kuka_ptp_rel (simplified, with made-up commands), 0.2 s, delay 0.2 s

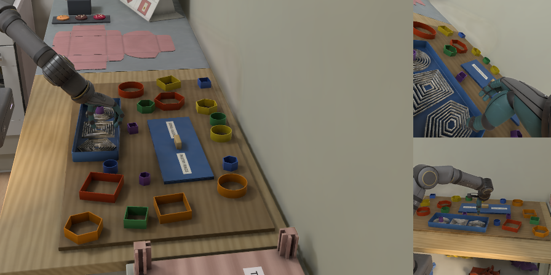R joints 38 32 -9 83 48 57 -77, 489 -268 959, -1 13 -99, 98 17 1, 47, tips 13 10 105, 18 69 105, 4 69 106. Torso joints 516. Base. Camera 515 -1568 1661, 17 85 -50, 98 -18 3

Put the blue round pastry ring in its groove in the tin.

PTP_REL {A1 2.23, A2 5.92, A3 -0.26, A4 -8.50, A5 -0.44, A6 1.80, A7 -0.34}
GRIP(47.2)
